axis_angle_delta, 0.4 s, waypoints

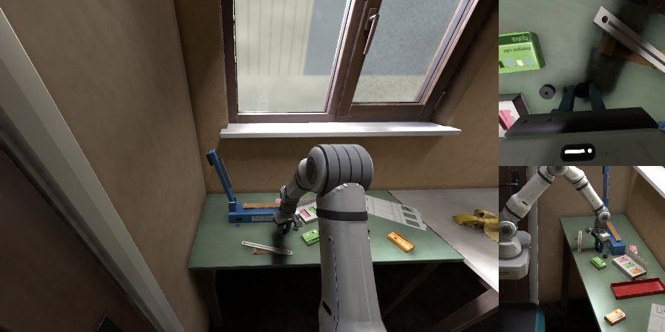R 553 78 18, -1 0 -100, -50 86 1, 27. Camera 13 164 688, 85 13 -51, 15 -99 0

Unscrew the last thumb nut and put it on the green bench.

position: 0.0 0.0 -0.2; rotation: -0.06 -0.32 -0.95 0.5; gripper: 2.3
